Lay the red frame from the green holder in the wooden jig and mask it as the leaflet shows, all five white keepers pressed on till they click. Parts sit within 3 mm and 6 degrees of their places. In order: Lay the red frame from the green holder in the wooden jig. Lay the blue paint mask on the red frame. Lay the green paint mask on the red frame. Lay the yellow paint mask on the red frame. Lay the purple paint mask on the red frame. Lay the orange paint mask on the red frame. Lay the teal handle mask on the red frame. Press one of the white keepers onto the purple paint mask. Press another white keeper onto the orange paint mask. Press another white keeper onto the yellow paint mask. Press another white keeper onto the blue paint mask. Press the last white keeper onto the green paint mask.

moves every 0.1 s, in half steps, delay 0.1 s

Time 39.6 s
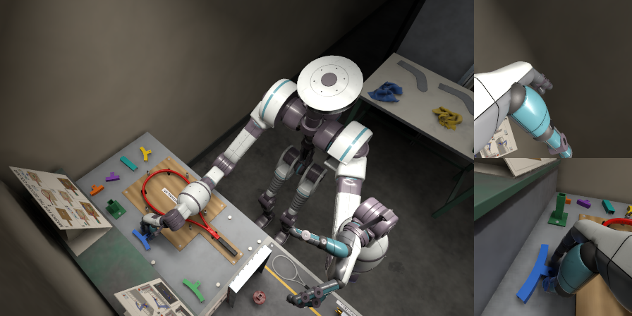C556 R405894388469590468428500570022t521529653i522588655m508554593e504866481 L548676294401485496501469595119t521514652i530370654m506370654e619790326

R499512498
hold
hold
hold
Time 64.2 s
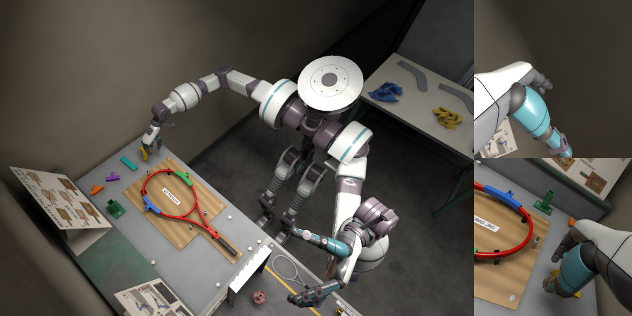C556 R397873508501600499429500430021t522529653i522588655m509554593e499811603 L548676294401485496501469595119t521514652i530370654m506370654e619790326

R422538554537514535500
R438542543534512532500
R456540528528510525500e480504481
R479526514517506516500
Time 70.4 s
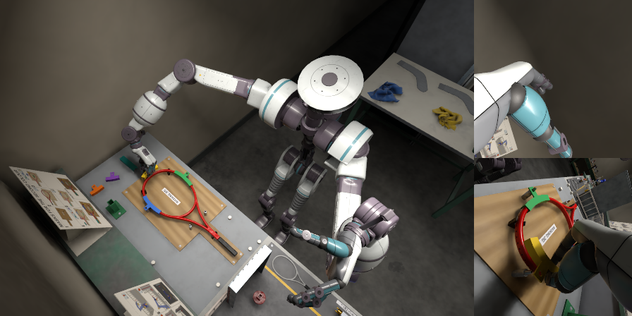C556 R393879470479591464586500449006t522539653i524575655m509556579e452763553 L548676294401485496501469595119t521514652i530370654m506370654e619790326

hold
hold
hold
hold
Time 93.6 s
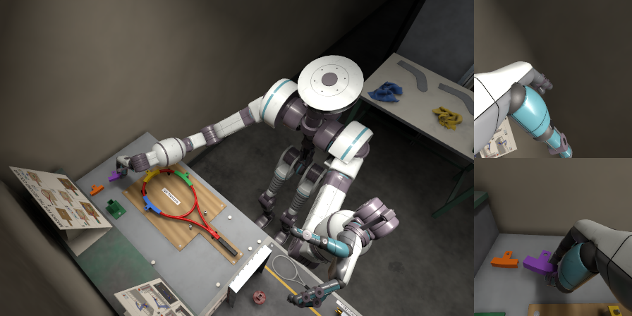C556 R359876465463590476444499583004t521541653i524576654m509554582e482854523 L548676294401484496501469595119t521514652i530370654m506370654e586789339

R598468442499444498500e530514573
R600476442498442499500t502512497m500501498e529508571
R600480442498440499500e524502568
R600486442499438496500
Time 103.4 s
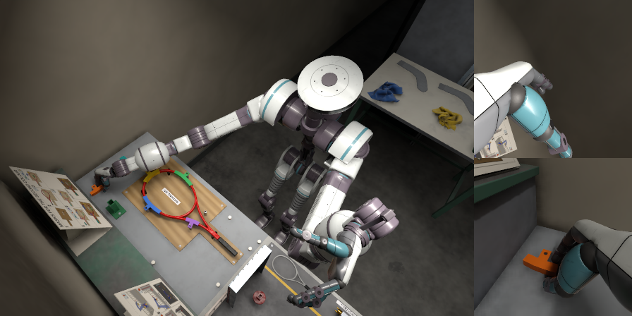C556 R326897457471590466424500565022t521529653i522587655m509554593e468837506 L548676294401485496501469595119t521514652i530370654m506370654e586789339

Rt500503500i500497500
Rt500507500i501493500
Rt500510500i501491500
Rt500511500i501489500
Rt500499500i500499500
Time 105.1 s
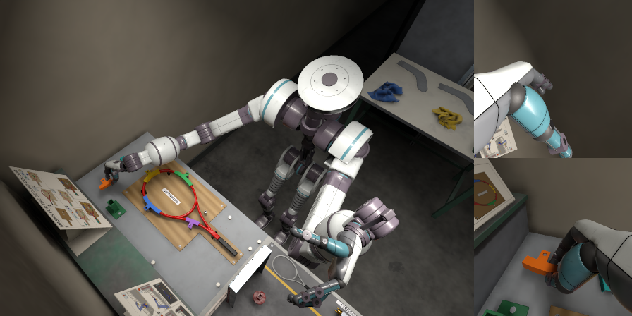C556 R349874455468589468430500571004t521540652i524575654m509554581e475847522 L548676294401484496501469595119t521514652i530370654m506370654e586789339

R611480488501512498500m500502498e535534521
R613484488501512496500e537536514
R614488490501514498500e538534510
R613494488501514498500e538534503
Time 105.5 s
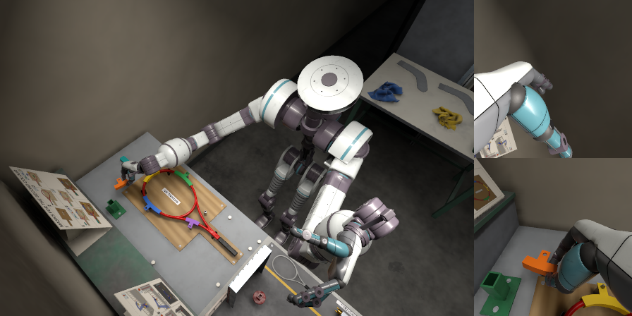C556 R373869452465589472437500577005t521540652i524575654m509556578e484855527 L548676294401485496501469595119t521514652i530370654m506370654e586789339

R613498486501514498500e541534498
R613502488501514496500e542534494
R615504487501514498500e541534492
R609506489501516498500e540532488
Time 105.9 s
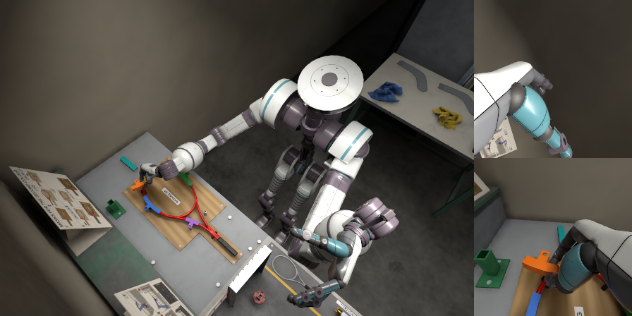C556 R398868450462589475445500583005t521540652i524575654m509556578e493862528 L548676294401484496501469595119t521514652i530370654m506370654e586789339

R601512489501514498500e539530484
R590510488501514498500e562544461
R580516489501512498500e598562428
R569516488501512498500e609562418
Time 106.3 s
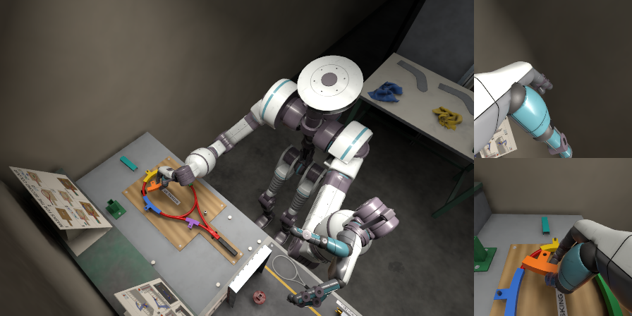C556 R419870447460589479454500589005t521540652i524575654m509556578e503870524 L548676294401485496501469595119t521514652i530370654m506370654e586789339

R566516491501512498500e603548426
R562518492502512499500e592536438
R558524493502514501500e585528448
R544522495502510499500e564518462
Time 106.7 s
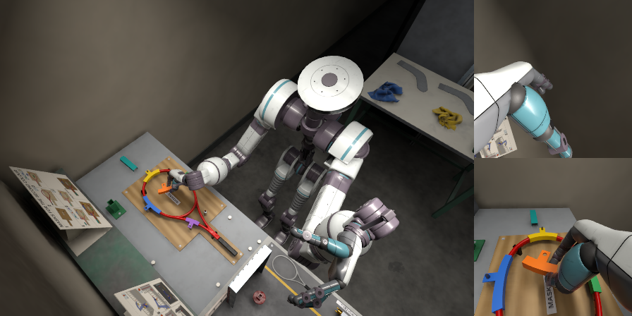C556 R432873446459589482461501592005t521540652i524575654m509556578e525881509 L548676294401484496501469595119t521514652i530370654m506370654e586789339

R522512496502506499500
hold
hold
hold
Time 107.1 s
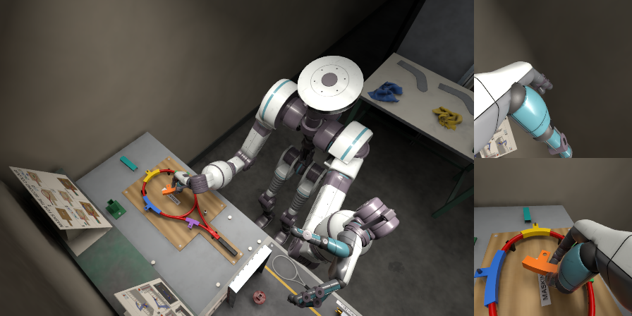C556 R436875445459590484465500594005t521540652i524575654m509556578e533883504 L548676294401484496501469595119t521514652i530370654m506370654e586789339

hold
hold
R501500498
R501500498t503512497
hold
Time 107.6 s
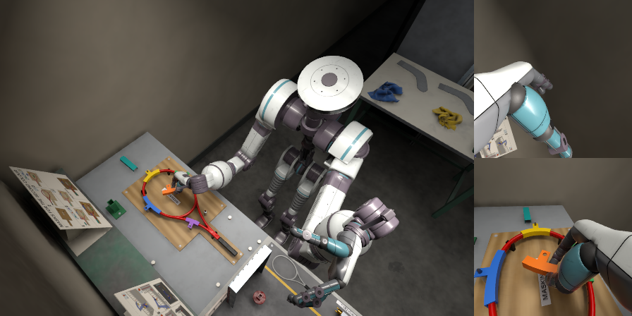C556 R436875445459590484465500594005t521540652i524575654m509556578e533883503 L548676294401484496501469595119t521514652i530370654m506370654e586789339

hold
R501522502499502502500
R501548502499504502500
R503560503501504502500
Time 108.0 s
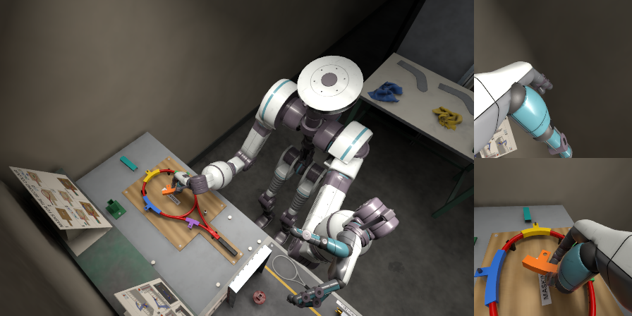C556 R436876445458590484465500594005t522540653i524575654m509556578e534884504 L548676294401485496501469595119t521514652i530370654m506370654e586789339

R502558501e523506514
R500554500e519504515
R500550500e518504511
R500538500e515504508
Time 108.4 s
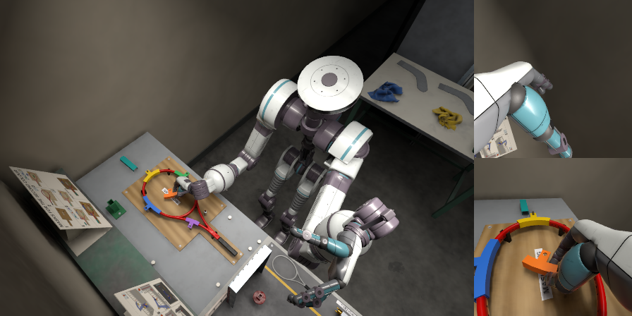C556 R437890445457589485467500594005t522540653i524575654m509556578e540885506 L548676294401485496501469595119t521514652i530370654m506370654e586789339

R502528501e510502507
R502514499e506502505
Re501500502
hold
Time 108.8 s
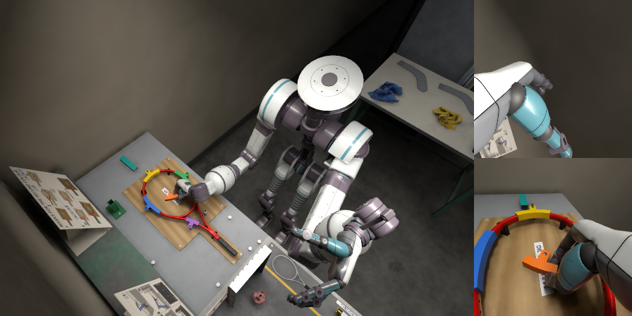C556 R437896445457589485467500594005t522540653i524575654m509556578e542886507 L548676294401484496501469595119t521514652i530370654m506370654e586789339

hold
R498502501t501509498i501491497
R498500501500502500500t500503499i500497499
Rt500499500i500501500
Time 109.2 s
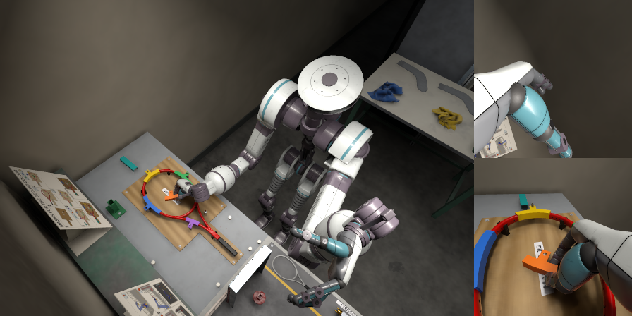C556 R437896445457589485467500594006t522539653i524575654m509556578e542886507 L548676294401485496501469595119t521514652i530370654m506370654e586789339

hold
R498498501t500499500i500501500
R500494500i500501500
R501470502500496500500t500497500i499503500
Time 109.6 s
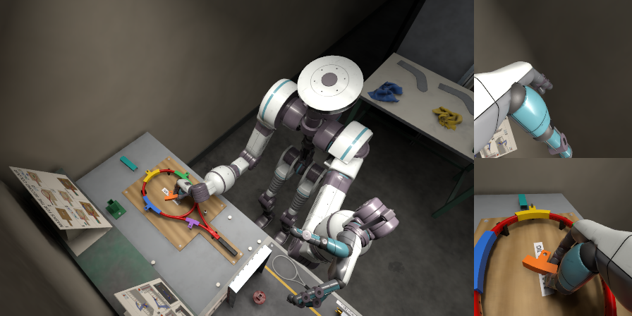C556 R436896445457589486468500595008t522538653i524577655m509556578e542886507 L548676294401485496501469595119t521514652i530370654m506370654e586789339

R499444502501490498500t500493500i499508500m500498503
R496436507504472493500t500492500i499509500m500500505e465492529
R495444510507454488500m500499506e456490557
R492458515508444485500m500500507e456488569
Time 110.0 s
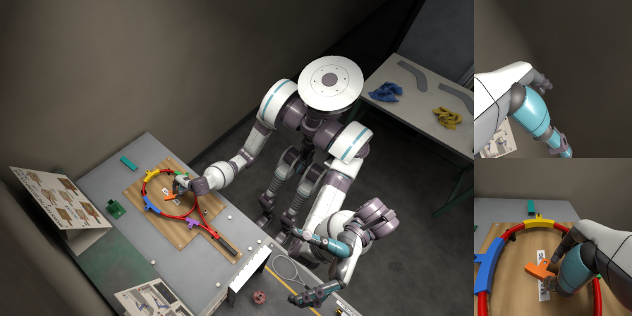C556 R437886446460590483458499591017t522532653i523584655m509555581e538885509 L548676294401484496501469595119t521514652i530370654m506370654e586789339

R491468513508442485500m500500507e458486571
R490476509511442486500m500500503e456482571
R492480507511442488500m500500503e456478569
R492486507512442490500m500500503e456476569
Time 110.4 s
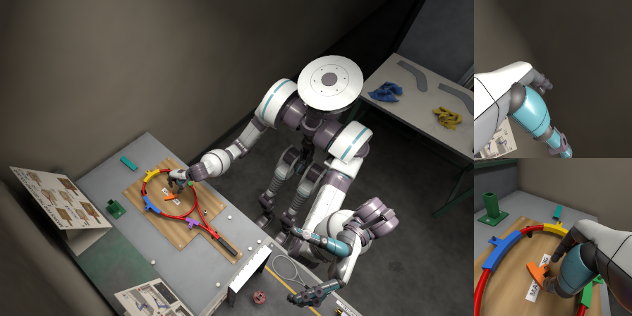C556 R436879448479595477425499566021t522529653i523587655m509555589e528882524 L548676294401484496501469595119t521514652i530370654m506370654e586789339

R492488507512442492500e456472569
R491490505513442494500m500500502e455468565
R490488503513442494500m500500502e453462562
R492494502515442495500e453460562
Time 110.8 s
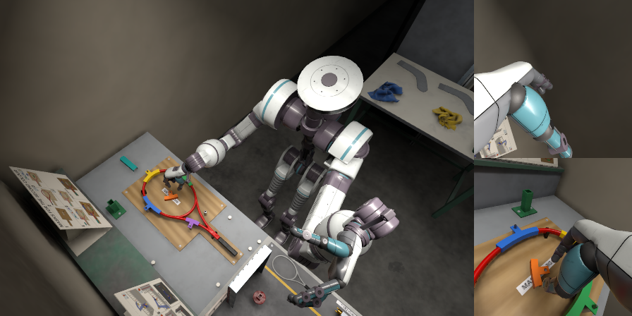C556 R435876449495598483403499523021t522529653i523587655m509555592e518876539 L548676294401484496501469595119t521514652i530370654m506370654e586789339

R492494500514442498500e453458560
R493498498515442500500e457456559
R493498498513442502500
R491498496514442504500
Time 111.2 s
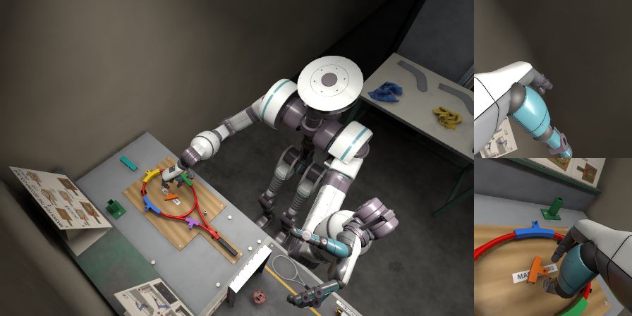C556 R434875449501600494401500486021t522529653i523587655m509555593e508866551 L548676294401485496501469595119t521514652i530370654m506370654e586789339

R493502498514442504500
R493502496512444507500
R491504496510444507500
R491506496511442509500
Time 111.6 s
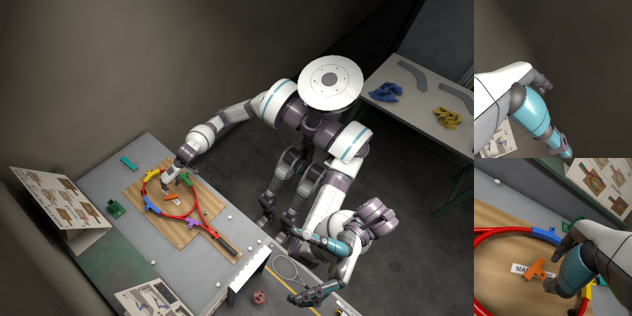C556 R432875449495600506419500441021t522529653i523587655m509555593e499856561 L548676294401484496501469595119t521514652i530370654m506370654e586789339

R490506495510442512500
R490508493508442512500
R489510491506442513500
R487510491504442513500
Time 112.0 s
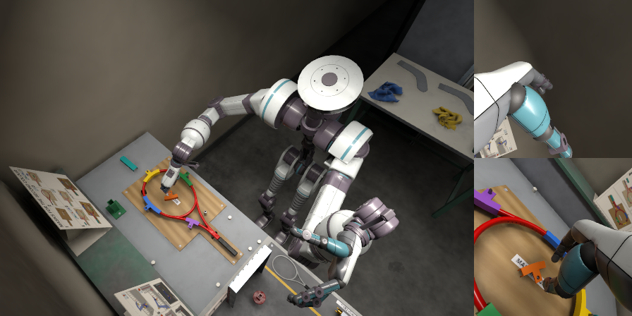C556 R430876448484598510447500415021t522529653i523587655m509555593e492844569 L548676294401484496501469595119t521514652i530370654m506370654e586789339

R486512489502442514500
R483514486502442514500
R481516485500444515500
R481516485498450513500
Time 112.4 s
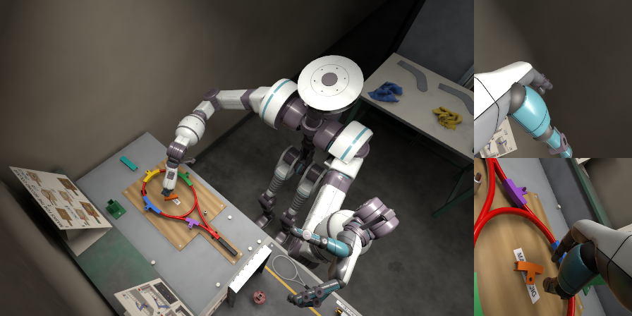C556 R427879445470595504487500401021t522529653i523587655m509555593e485832574 L548676294401484496501469595119t521514652i530370654m506370654e586789339

R482516487496460509500e484482496
R487510491497476505500
hold
hold
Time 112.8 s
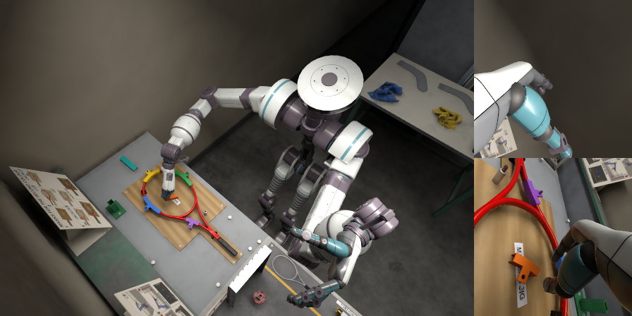C556 R423881442463593493517500401021t522529653i523587655m509555593e481828574 L548676294401485496501469595119t521514652i530370654m506370654e586789339

R500500500500500500500
R500504500
R501518498
R501534498
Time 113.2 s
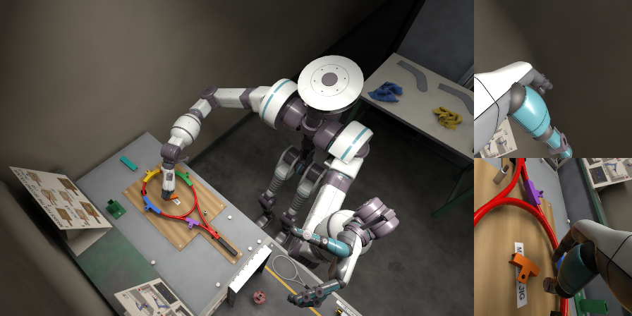C556 R423882442463592493517500401021t522529653i523587655m509555593e481828574 L548676294401484496501469595119t521514652i530370654m506370654e586789339

R503546495502498499500
R503546495
R501540498500498500500
R502532499
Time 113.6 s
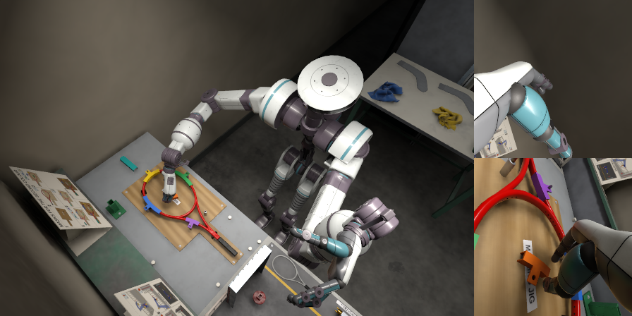C556 R424891441463593493518500402021t522529653i523587655m509555593e482832571 L548676294401485496501469595119t521514652i530370654m506370654e586789339

R500520500
R500512500
R500506500
hold
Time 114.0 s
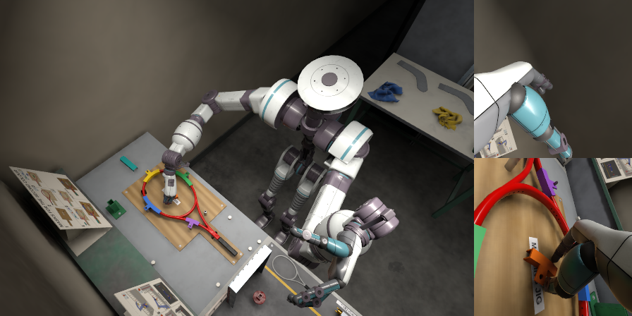C556 R424895441463593493518500402021t522529653i523587655m509555593e483834571 L548676294401484496501469595119t521514652i530370654m506370654e586789339

hold
Ri500499500
Rt500504500i500496500
Rt500507500i501492500
Rt500510500i501490500
Rt500509500i501490500
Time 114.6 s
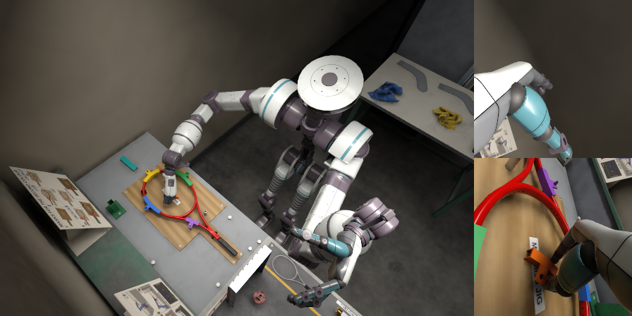C556 R424896441463593493518500402016t522532653i523583655m509555593e484834571 L548676294401485496501469595119t521514652i530370654m506370654e586789339

Rt500508500i501496500
Rt500497500i500499500
Rt500502499i500495498m500499498
Rt501507498i502489497m500499496
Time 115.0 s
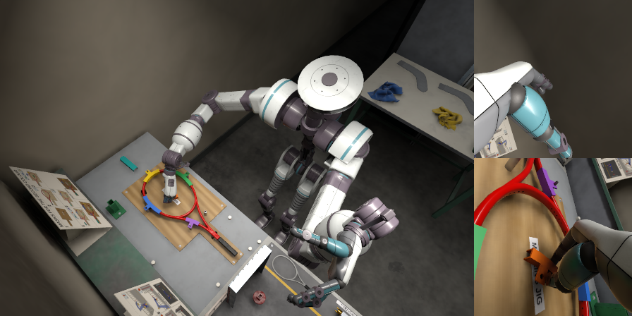C556 R424895441463593493518500402007t522539653i524577655m509555593e484834571 L548676294401484496501469595119t521514652i530370654m506370654e586789339

Rt501513496i502488496
R500496500m500500496
R500472500t501513497i501488497m500500496
R502442501500502500500m500500496
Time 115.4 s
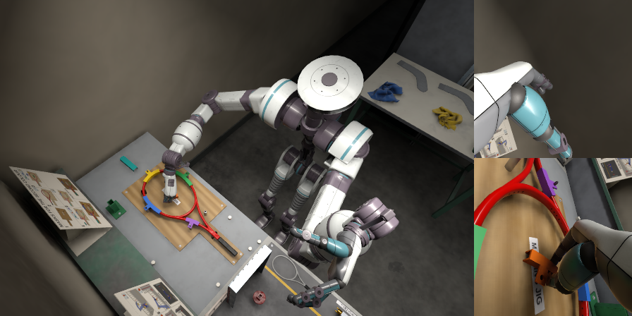C556 R424895441463593493518500402005t521539652i524574654m509554588e484834571 L548676294401485496501469595119t521514652i530370654m506370654e586789339

R514416498500508500500m500500496
R529406498500514500500i502488496m500500496e494478514
R548408494500524500500e503496510
R567418493500534500500m500500496e510516499
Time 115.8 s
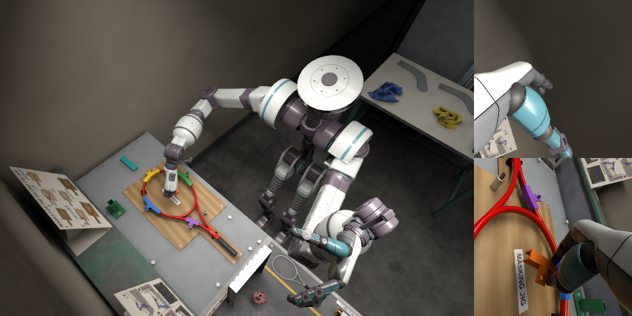C556 R427879441463593495513500401005t521539653i524574655m509554584e482828574 L548676294401485496501469595119t521514652i530370654m506370654e586789339

R582436488502544499500e520546482
R589454484500552500500
R590472480500556500500t502512496m500502498
R587490479502556499500
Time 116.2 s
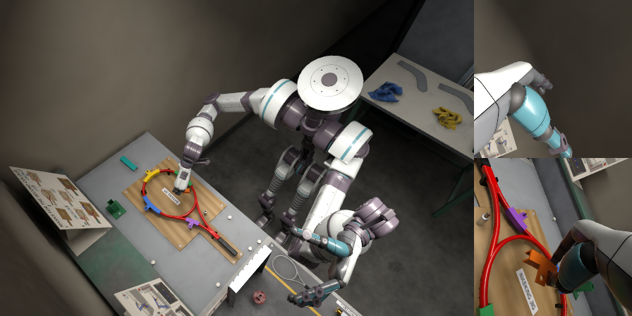C556 R446864439464593508477499403005t521539653i524574655m509554580e486837570 L548676294401484496501469595119t521514652i530370654m506370654e586789339

R580502474502554499500
R573514470502554501500
R567524466502556501500
R560532464502556501500
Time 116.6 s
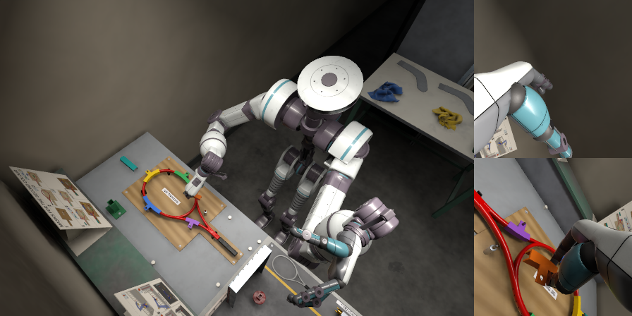C556 R462865434470593522440499420006t521539652i524574655m509556578e493856552 L548676294401485496501469595119t521514652i530370654m506370654e586789339

R546542457502554501500
R532552453502552499500
R518552453504544499500
R505546459504534501500
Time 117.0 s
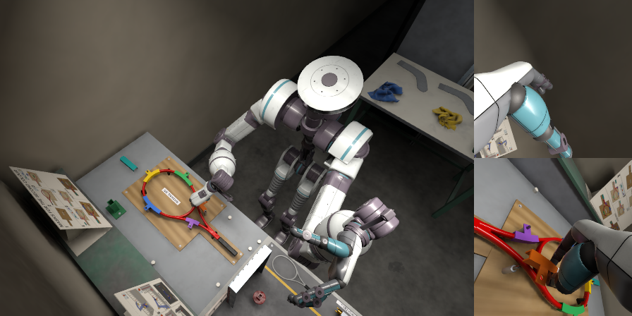C556 R471875426482593531413500450006t521539652i524574655m509556578e503870528 L548676294401485496501469595119t521514652i530370654m506370654e586789339

R499528475502518501500
hold
hold
hold
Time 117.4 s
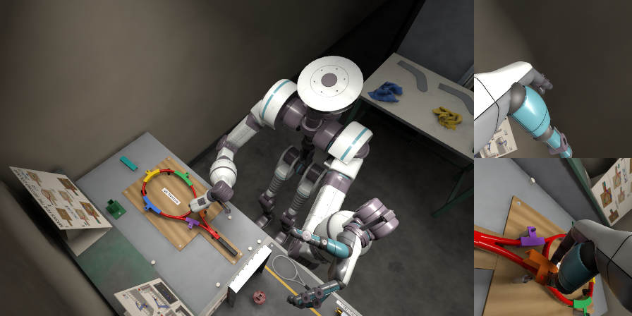C556 R470879421486593535408500461006t521539652i524574655m509556578e507873518 L548676294401485496501469595119t521514652i530370654m506370654e586789339

R502502499
Rt503512497
R501502498
hold
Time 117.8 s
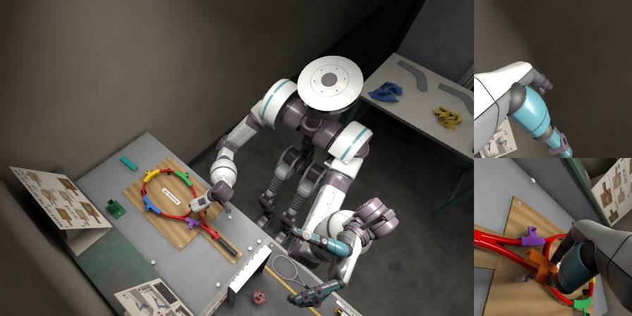C556 R471879421485593535408500460006t522539652i524574655m509556578e507873518 L548676294401485496501469595119t521514652i530370654m506370654e586789339

hold
hold
R500510500498504501500
R499518502498508501500
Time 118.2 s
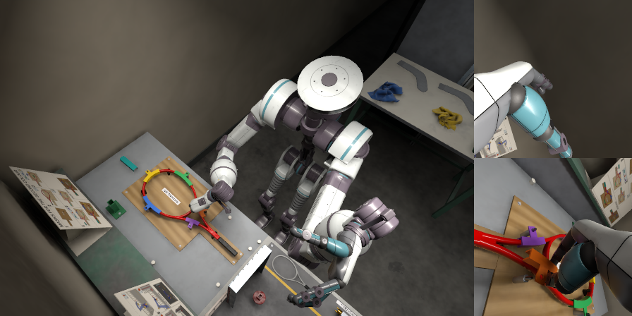C556 R471880421485593534408500461006t522539653i524574655m509556578e507873518 L548676294401484496501469595119t521514652i530370654m506370654e586789339

R499520502500506500500
R499518502500504500500
R500518500
R500518500
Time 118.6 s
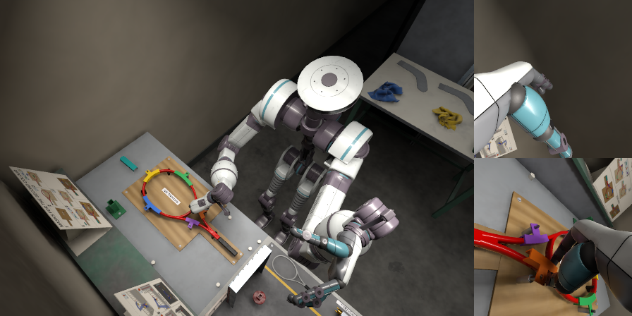C556 R471884422487593534406500465006t522539653i524574655m509556578e510874518 L548676294401484496501469595119t521514652i530370654m506370654e586789339

R500518500
R500520500
R500520500
R500518500e501498510
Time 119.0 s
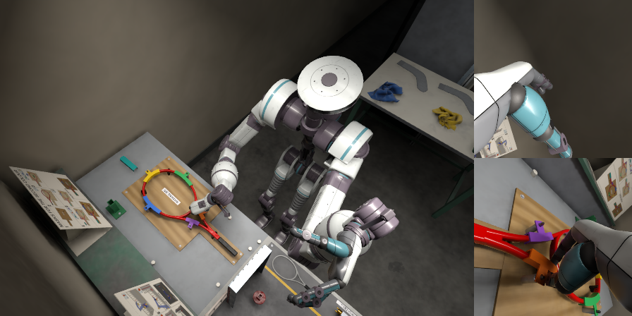C556 R471888422487593535406500465006t522539653i524574655m509556578e511875520 L548676294401485496501469595119t521514652i530370654m506370654e586789339

R500510500e498498507
R500504500
hold
hold
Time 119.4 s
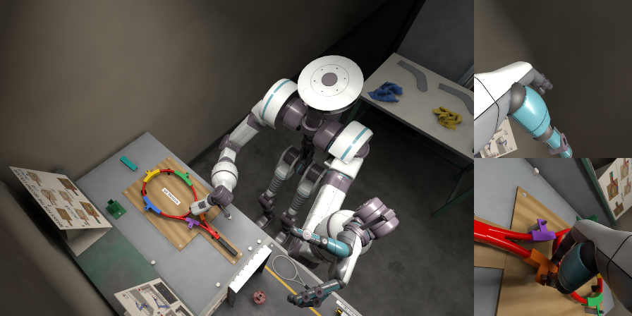C556 R471890422487593534406500465006t522539652i524574655m509556578e511875521 L548676294401485496501469595119t521514652i530370654m506370654e586789339

R500502500t502509498i501491498
R500500500t501503499i501497499
Rt500499500i500501500
R500500500
Rt500499500
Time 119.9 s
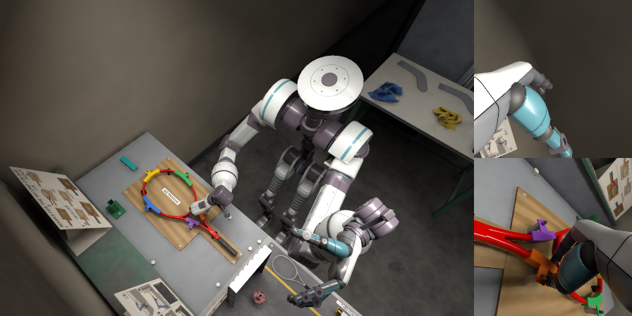C556 R471890422487593534406500465007t522538653i524575655m509556578e511875520 L548676294401485496501469595119t521514652i530370654m506370654e586789339

R498494501i500501500
R494470502t500497500i499503500
R488444508t501492500i499509499m500498503
R460434526500496500500t500488500i498511499m500500505
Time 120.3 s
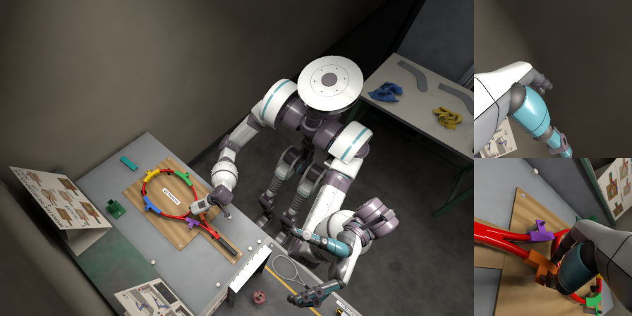C556 R470887422487593534407500464010t521536653i524577655m509556578e510875520 L548676294401485496501469595119t521514652i530370654m506370654e586789339

R430438546502492501500t500488500i499512500m500499506e446466537
R409450560504490501500i499509501m500500507
R400464565504490501500m500500507
R399476567502490501500t500499501m500500507
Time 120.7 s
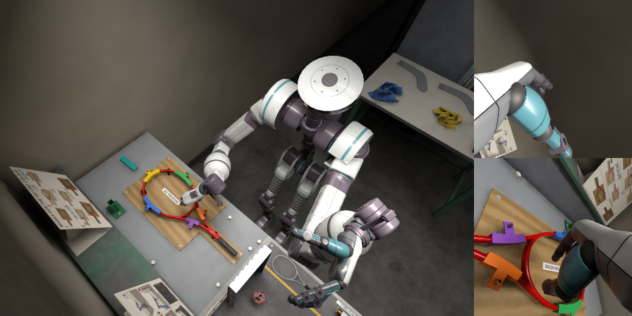C556 R457874431484592535408500460029t521524653i522591655m509555585e501868527 L548676294401484496501469595119t521514652i530370654m506370654e586789339

R399480567503488503500
R401486567503488503500e465452581
R399490569502488501500m499500501
R397494570502488501500
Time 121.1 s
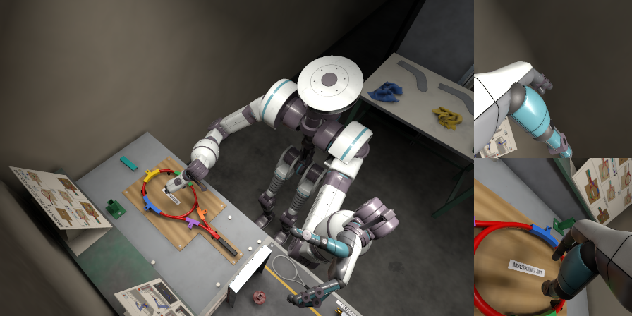C556 R435870445480591536412500452031t521522654i522593655m509555592e493859543 L548676294401484496501469595119t521514652i530370654m506370654e586789339

R399498569503488503500
R399502569503488503500
R399504567503486503500
R399508567501486504500
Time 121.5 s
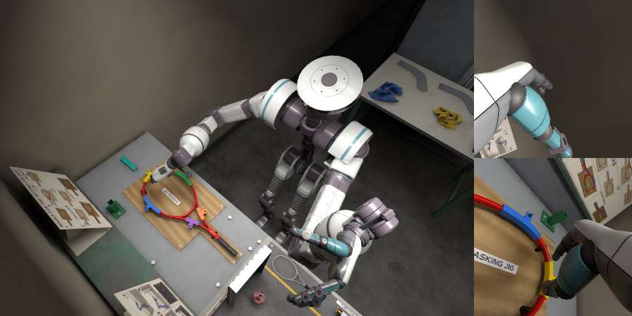C556 R413869461476590537417501444031t521522654i522593655m508555592e489849558 L548676294401485496501469595119t521514652i530370654m506370654e586789339

R399510569502486506500
R399514569504486505500e489452549
R401518569504486505500
R401524569503484503500
